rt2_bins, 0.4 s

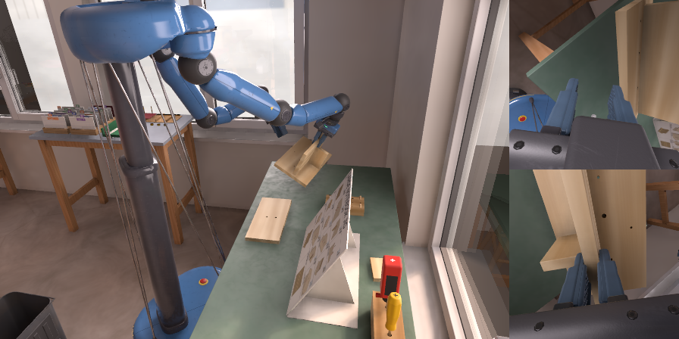R 643 -43 981, -20 41 -89, -49 74 46, 15. L 596 187 959, 22 -49 -84, 9 -85 52, 39. Base. Camera -265 -1304 1648, 38 81 -46, 89 -45 -6

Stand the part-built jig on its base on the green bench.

0 121 130 137 123 106 214 255 125 176 156 218 130 119 148 128 128 128
